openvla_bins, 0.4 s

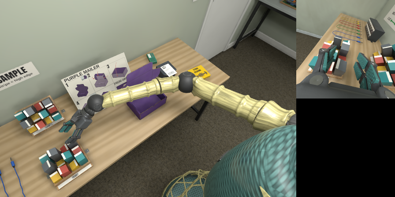R -409 187 893, -68 72 16, -61 -67 42, 63. Base. Camera 1053, 4 -56 -83

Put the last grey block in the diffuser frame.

157 95 117 129 128 128 255 128 128 128
